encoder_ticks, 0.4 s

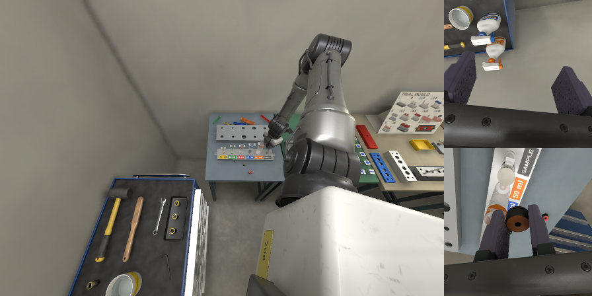R joints 4 99 -89 107 31 -11 12, 68 -592 172, 0 0 -100, -73 68 0, 26. L joints 15 107 6 113 114 -103 25, 338 487 673, 0 0 -100, 0 100 0, 94. Torso joints 646. Base. Head -71 60. Camera 182 -64 919, 16 -48 -86, -95 -32 0
2093,3171,1039,3271,2406,1928,2187,26,2223,3264,2120,3335,3349,875,2328,94,646,0,0,2048,1239,2726

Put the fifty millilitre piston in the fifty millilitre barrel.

1871,3174,1289,3238,2632,1940,2039,21,2226,3262,2117,3337,3347,875,2329,94,647,0,0,2048,1240,2726
